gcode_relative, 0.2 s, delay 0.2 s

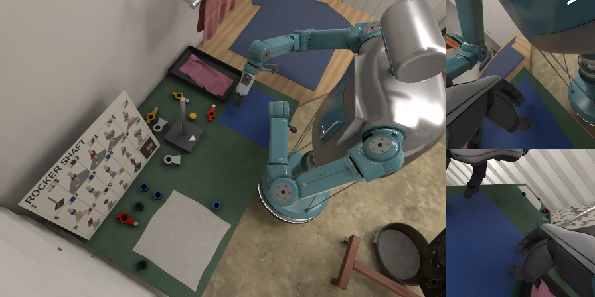R 489 -57 41, 6 1 -100, 28 96 2, 33, tips 15 23 124, 21 71 125, 4 71 125. L 323 -1 42, 5 -1 -100, 28 96 0, 34, tips 15 -22 125, 21 -71 126, 4 -72 126. Base. Camera 525 671 1012, -1 -44 -90, -97 -21 11

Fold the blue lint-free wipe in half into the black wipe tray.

T1 G91 G1 X-0.5 Y0.5 Z-8.1 A0.0 B0.0 C0.0 S33.9
T2 G91 G1 X0.2 Y0.0 Z-8.0 A0.0 B0.0 C0.0 S34.5
